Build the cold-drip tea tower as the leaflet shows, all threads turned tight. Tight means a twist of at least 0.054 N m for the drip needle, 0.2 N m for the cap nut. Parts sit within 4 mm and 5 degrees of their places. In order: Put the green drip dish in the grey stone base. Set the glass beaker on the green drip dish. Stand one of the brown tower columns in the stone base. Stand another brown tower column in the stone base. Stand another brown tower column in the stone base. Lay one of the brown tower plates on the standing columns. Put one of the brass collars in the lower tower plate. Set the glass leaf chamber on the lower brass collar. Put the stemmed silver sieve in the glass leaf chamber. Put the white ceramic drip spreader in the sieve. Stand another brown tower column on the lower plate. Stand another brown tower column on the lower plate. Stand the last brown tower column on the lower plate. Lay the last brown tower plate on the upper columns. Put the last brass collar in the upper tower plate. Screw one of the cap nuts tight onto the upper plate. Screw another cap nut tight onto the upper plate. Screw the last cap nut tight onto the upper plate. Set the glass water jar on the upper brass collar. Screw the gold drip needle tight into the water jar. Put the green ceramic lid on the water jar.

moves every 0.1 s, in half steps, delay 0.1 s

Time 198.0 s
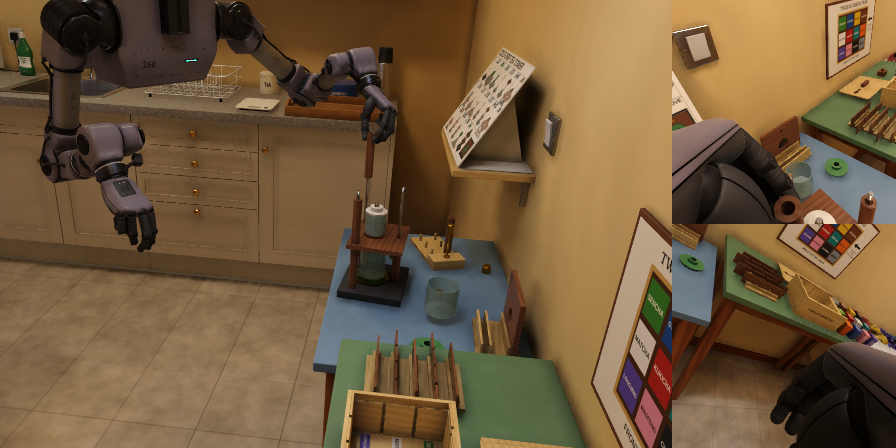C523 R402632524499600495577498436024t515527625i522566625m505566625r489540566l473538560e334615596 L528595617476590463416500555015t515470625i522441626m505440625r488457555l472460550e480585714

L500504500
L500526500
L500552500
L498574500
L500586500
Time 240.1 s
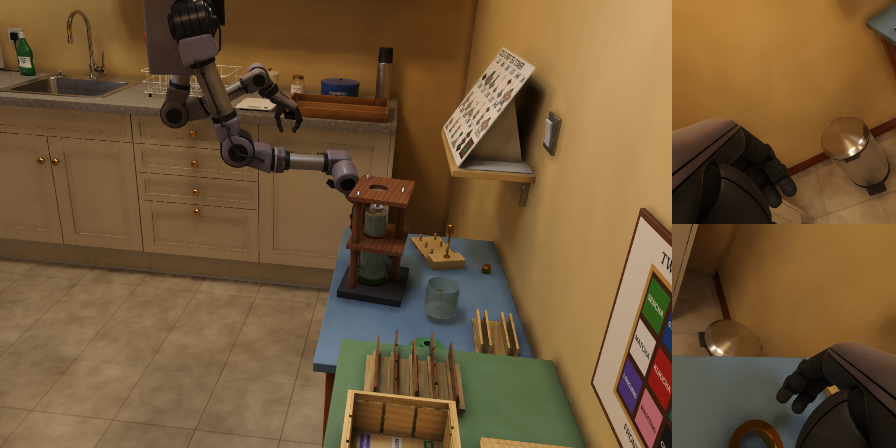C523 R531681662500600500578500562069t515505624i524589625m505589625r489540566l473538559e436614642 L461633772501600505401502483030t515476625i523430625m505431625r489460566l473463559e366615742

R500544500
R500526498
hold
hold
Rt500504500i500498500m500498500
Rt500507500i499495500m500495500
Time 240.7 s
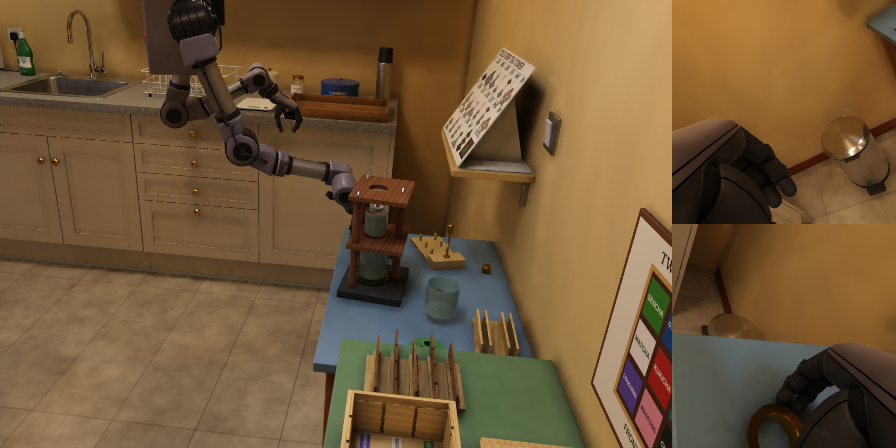C523 R531691662500600500578500562069t515505624i524589625m505589625r489540566l473538559e439613642 L461633772501600505401502483030t515476625i523430625m505431625r489460566l473463559e366615742

Ri499495500
Rt500506500i499495500m500495500
Rt500505500i500495500m500495500
Rt500505500i500495500m500495500
Rt500499500i500499500m500495500
Rt500503500i500499500m500499500
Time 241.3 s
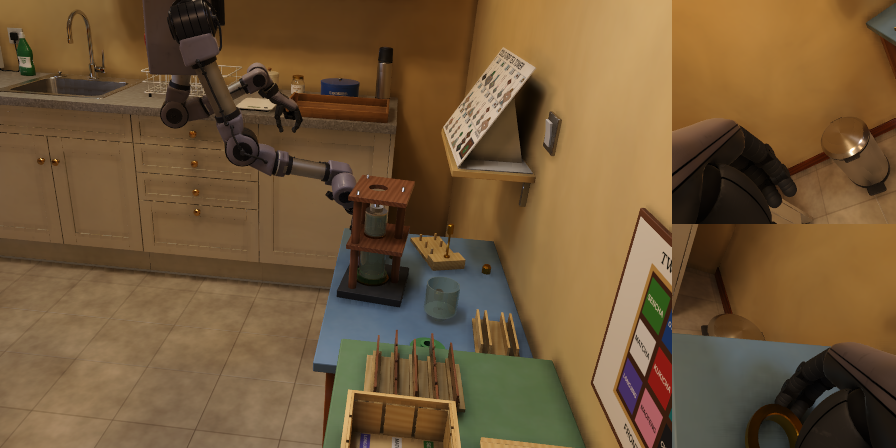C523 R531691662500600500578500562053t515513624i524581625m505581625r489540566l473538559e439613642 L461633772501600505401502483030t515476625i523430625m505431625r489460566l473463559e366615742

Rt500510500i500496500m500497500r500500498l500500498
Rt501516499i500493500m500495499r500500497
R500498500l500500497
R500484502t501515498i499491499m500492498r500500497
R500470502r500500497l500500498
R500464500l500500498
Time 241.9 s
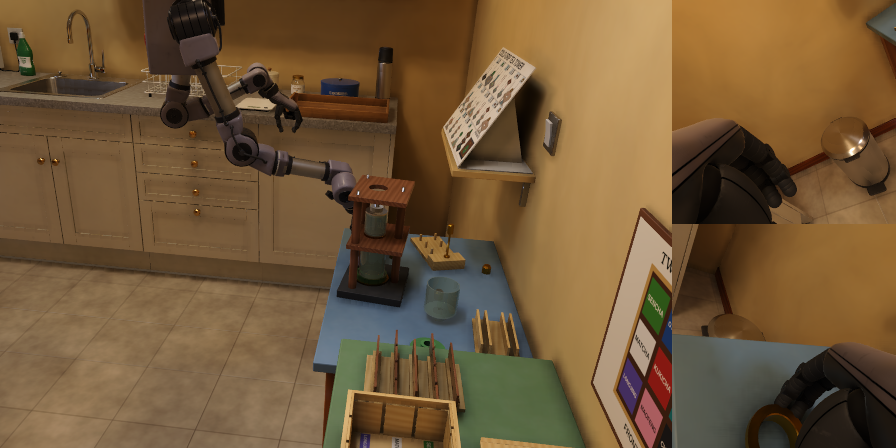C523 R531689662500600500578500562051t515515625i524581626m505581625r489540563l473538556e438613642 L461633772501600505401502483030t515476625i523430625m505431625r489460566l473463559e366615742

R500470498r500500497l500500498
R502480500
Rr500501497l500501498
hold
hold
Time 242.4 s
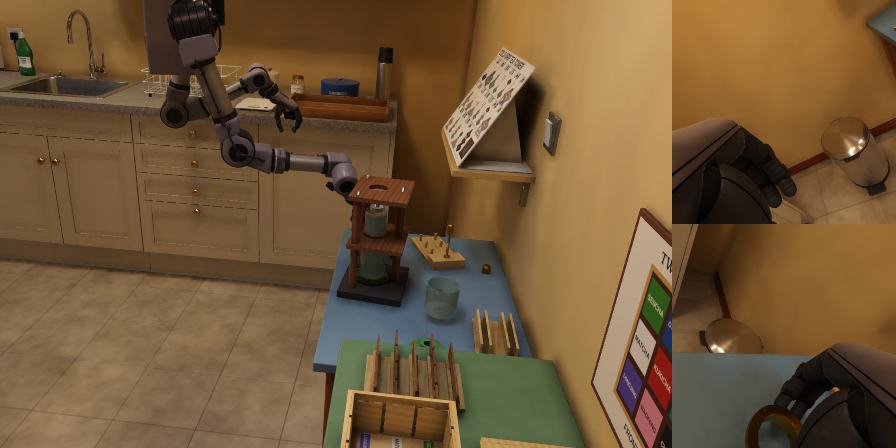C523 R531683662500600500578500562051t515514625i523580625m505581625r489540559l473538554e436614642 L461633772501600505401502483030t515476625i523430625m505431625r489460566l473463559e366615742

R500476490r500501499l500501498
R501448480500504498500
R501424471500506498500
R498414468500508500500r500501499l500501499
R495404464500508500500
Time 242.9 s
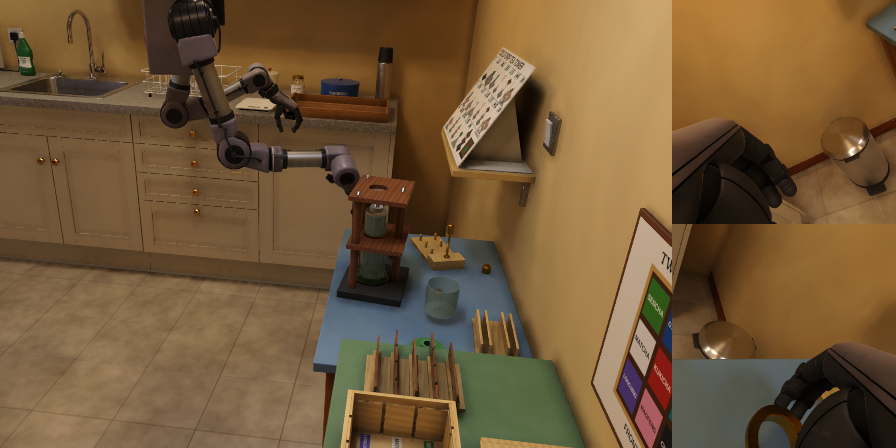C523 R531676660501600500579499561051t515514625i523580625m505581625r488542557l472539551e433615639 L461633772501600505401502483030t515476625i523430625m505431625r489460566l473463559e366615742

R490404465500508500500
R488402466500508500500
R487402468500506502500
R490400467500506502500
R492404465501506502500
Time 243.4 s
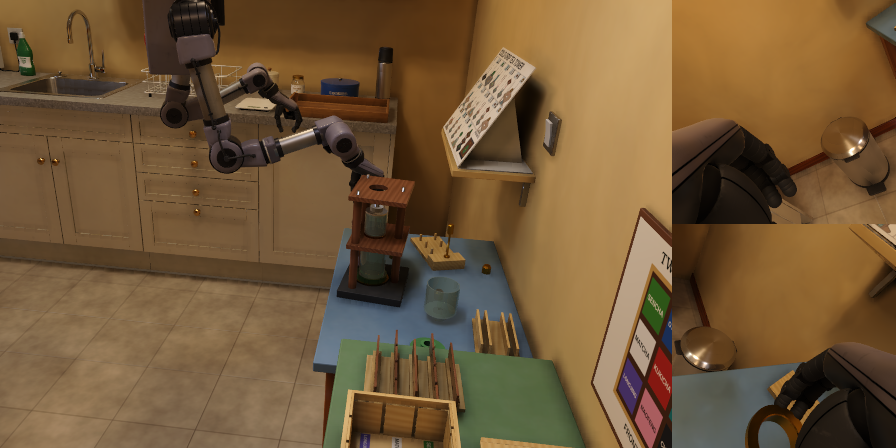C523 R528648650502600500584499555051t515514625i523580625m505581625r488543556l472540551e430616632 L461633772501600505401502483030t515476625i523430625m505431625r489460566l473463559e366615742

R495404464501506502500
R498404458
R505408448500504502500
R510414436499506504500
R514426427499508504500
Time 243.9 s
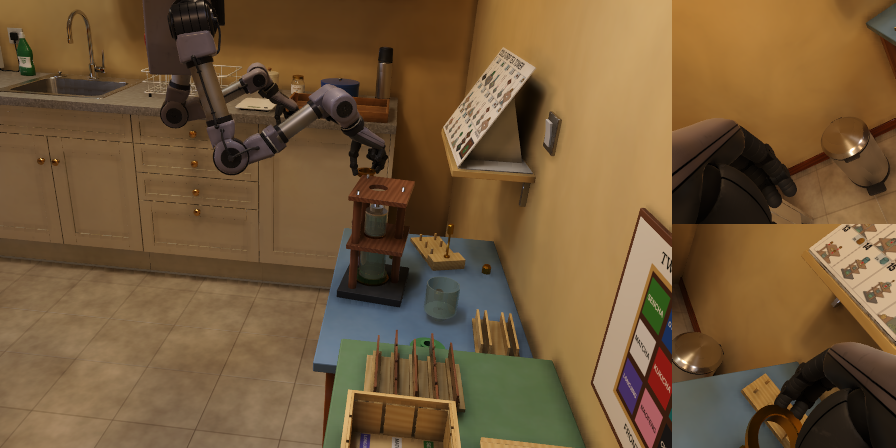C523 R527623639501600500586499551051t515514625i523580625m505581625r488543556l472540551e436613618 L461633772502600505401502483030t515476625i523430625m505431625r489460566l473463559e366615742

R514438419497508503500
R512452412498510501500
R509462405500512502500
R508480401501510502500
R510498402504508501500
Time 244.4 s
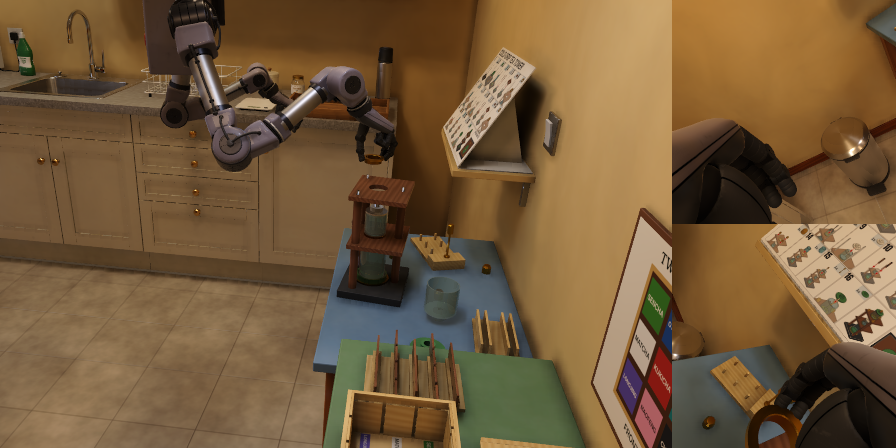C523 R530608617498600499590502543051t515514625i523580625m505581625r488543556l472540551e441598586 L461633772502600505401502483030t515476625i523430625m505431625r489460566l473463559e366615743

R512524419
R513540441504500499500
R509546471504498499500
R503540488
R500522500
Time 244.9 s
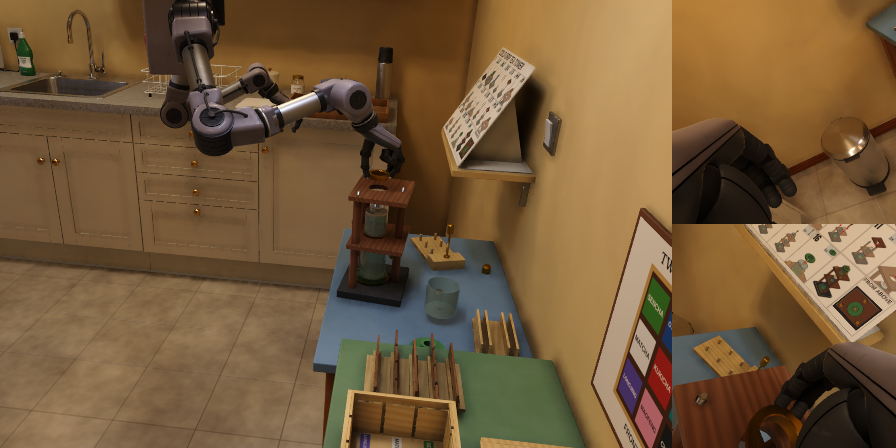C523 R532614599497600502591502541051t515514625i523580625m505581625r488543556l472540551e435583568 L461633772502600505401502483030t515476625i523430625m505431625r489460566l473463559e366615742

R500508500
Rt502516498m500493499
hold
hold
R500506500
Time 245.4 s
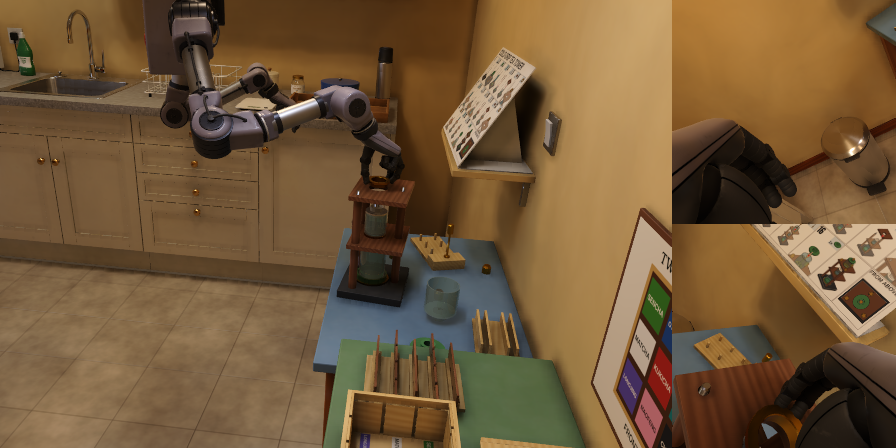C523 R532617598498600502591501541051t515514625i523580625m505581625r488543556l472540551e434585569 L461633772501600505401502483030t515476625i523430625m505431625r489460566l473463559e366615742

R500512500
R500514500
R500512500
hold
R500502500
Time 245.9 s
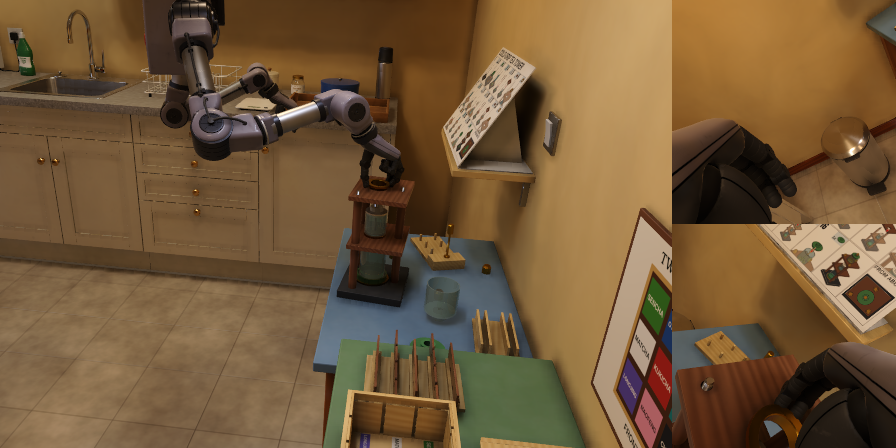C523 R532619598497600502591501541051t515514625i523580625m505581625r488543556l472540551e434586570 L461633772501600505401502483030t515476625i523430625m505431625r489460566l473463559e366615742

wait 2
R500502500t501508499i500496500m500497500
Rt499500500i500500501m500499500
Rt500499500i500501500m500501500
hold
Rt501500500i500501499m500502500
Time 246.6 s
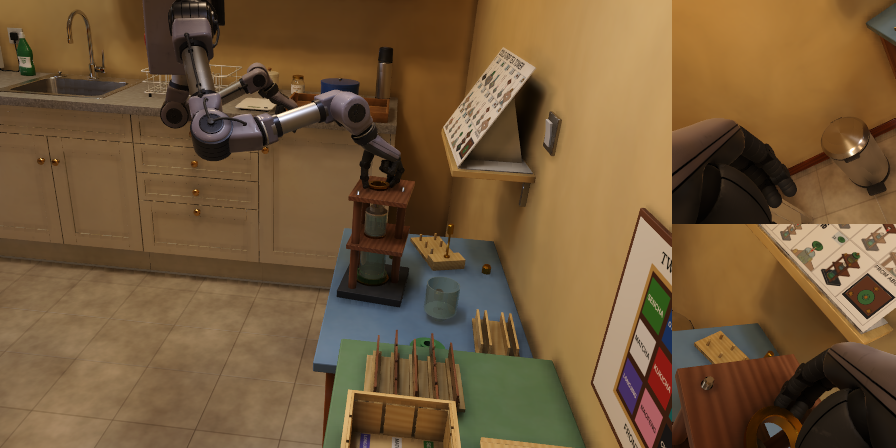C523 R533620598498600502591501541053t515512625i524581626m505580625r488543556l472540551e434586570 L461633772501600505401502483030t515476625i523430625m505431625r489460566l473463559e366615742

Ri500502500m500502500
Rt500496500i500505500m500507501
Rt499494500i501505500m500509501r500498505l500499504
Rm500510501r500499505l501497505
Ri500502500m500509500r500499505l501498506
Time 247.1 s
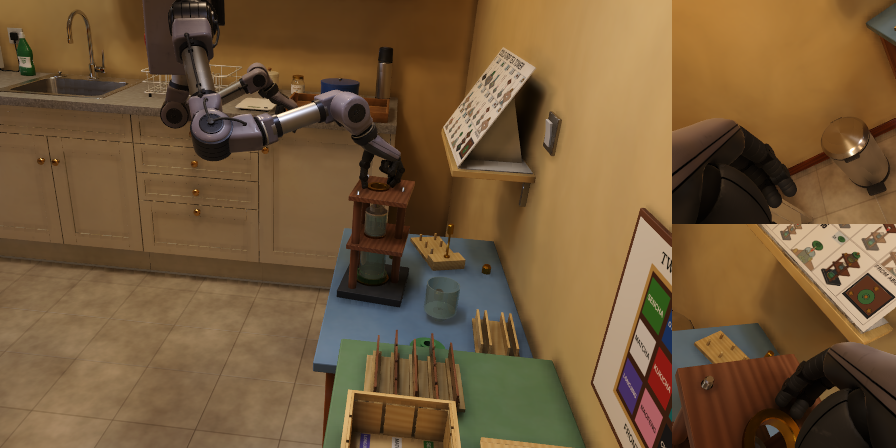C523 R532620598498600502591501541061t516509625i524585625m505584625r488542557l472540551e434586570 L461633772501600505401502483030t515476625i523430625m505431625r489460566l473463559e366615742

Rr500499505l500499505
Rr500499505
R500488502t500503500i500496500m500496501l500500503
R500464502t500507500i499492500m500491501
R496450524498506501500t500510500i499490500m500488500l500500501
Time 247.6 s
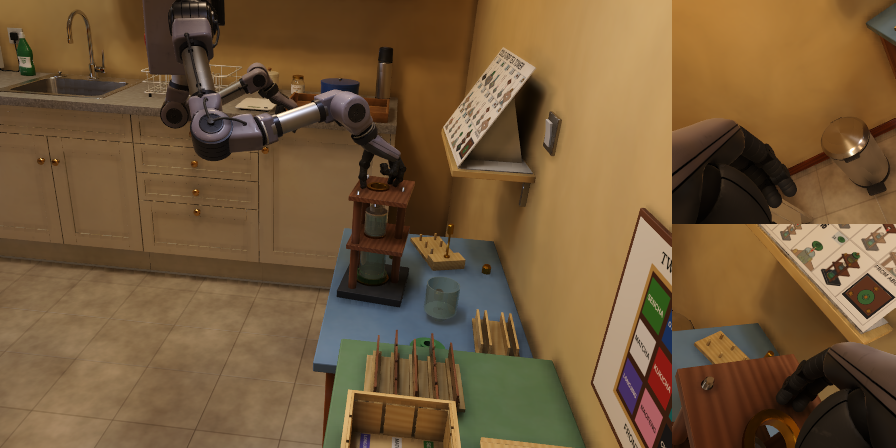C523 R532619599498600502591501541067t515506625i524587625m505591625r489540565l473538559e434586570 L461633772501600505401502483030t515476625i523430625m505431625r489460566l473463559e366615742

R487458559497518503500t500510500i499490500m500489500
R484478591498526501500t500508500i500495500m500495500
R486498604500528498500t500502500i500496500m500495500
R494518606501526496500t500503500m500496500
R501538603502518499500t500502499i500497499m500497499l500500499
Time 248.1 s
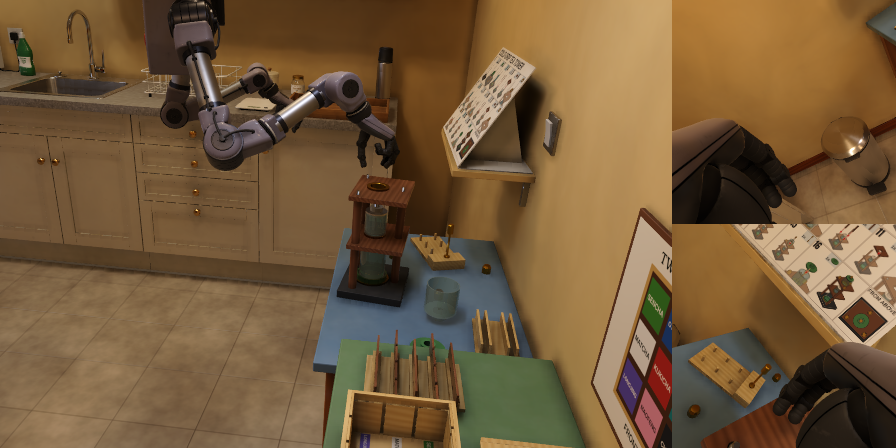C523 R530611615498600501597502525042t515519625i523575625m505577626r489540566l473538560e438600587 L461633772501600506401502483030t515476625i523430625m505431625r489460566l473463559e366615742

R507554597500512500500t500501500i500499500m500499500
R511568589498510501500t500501500m500499500
R519576579496506501500i500501500
R531584567494504500500i500501500l500500501
R538590553494502500500
